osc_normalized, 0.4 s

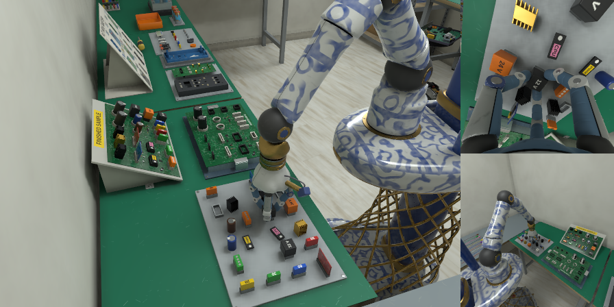R 463 193 34, 0 0 -100, 99 17 1, 28, tips 0 -20 146, 19 11 147, -20 11 146. Base. Camera 632 792 697, -10 -78 -62, -99 14 -2

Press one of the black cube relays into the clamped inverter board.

[0.011, -0.060, 0.238, 0.000, 0.000, 0.000, 0.82, 0.000, 0.000, 0.000, 0.000, 0.000, 0.000, 0.000, 0.000, 0.000, 0.000, 0.000, 0.000]
